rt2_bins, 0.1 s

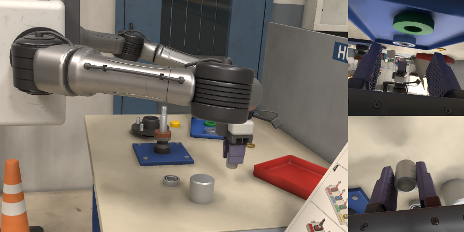R 497 -165 69, 0 0 -100, 0 -100 0, 28. L 585 288 57, -21 -71 -67, 96 -28 0, 62. Base. Camera 89 -1163 471, 23 93 -28, 97 -23 6

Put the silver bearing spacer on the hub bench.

0 128 128 121 128 128 128 255 128 128 128 128 128 128 87 128 128 128
